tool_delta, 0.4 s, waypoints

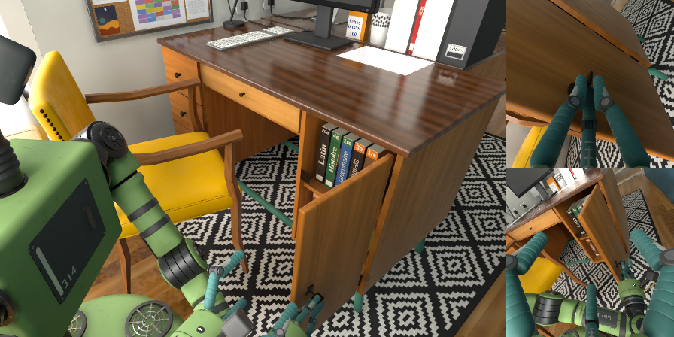R 7 425 300, 58 7 81, 82 -7 -57, 102. L 143 718 461, 63 0 78, 67 51 -54, 10. Camera 1175, 0 58 81, 100 1 0

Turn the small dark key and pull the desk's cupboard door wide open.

R500500501 L498501504499501501515
